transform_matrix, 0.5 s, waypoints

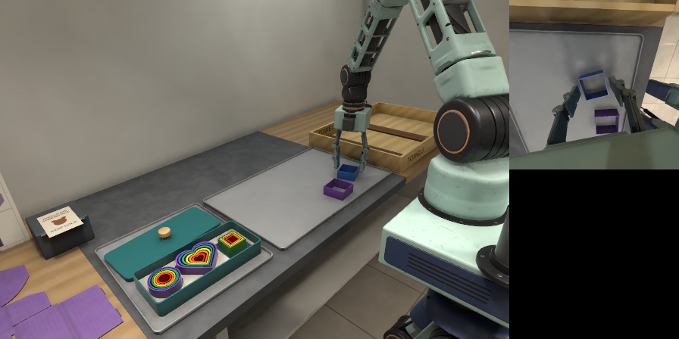R 419 -246 49, -1 0 -100, -96 -29 1, 68. Base. Camera -110 632 535, 67 -60 -44, -68 -73 -6
matrix: 0.288 -0.958 -0.009 0.419 -0.958 -0.288 0.002 -0.246 -0.005 0.008 -1.000 0.049; gripper: 0.068
base: 0.000 0.000 0.000

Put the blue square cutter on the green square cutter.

matrix: 0.287 -0.958 -0.003 0.419 -0.958 -0.287 0.004 -0.247 -0.005 0.002 -1.000 0.038; gripper: 0.048
